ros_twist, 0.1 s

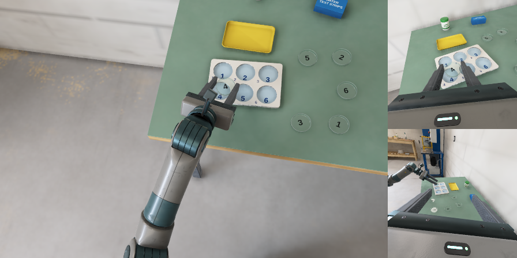R 681 -270 311, 41 84 -36, 89 -45 -2, 128. L 737 228 51, 79 -26 -56, -31 -95 1, 54. Camera 279 192 989, 33 11 -94, 7 -99 -10

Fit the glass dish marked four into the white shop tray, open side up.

right_twist: {linear: {x: 0.000, y: 0.000, z: 0.000}, angular: {x: 0.00, y: 0.00, z: 0.00}}
right_gripper: {position: 0.128}
left_twist: {linear: {x: -0.004, y: 0.022, z: -0.022}, angular: {x: 0.00, y: 0.01, z: 0.03}}
left_gripper: {position: 0.048}
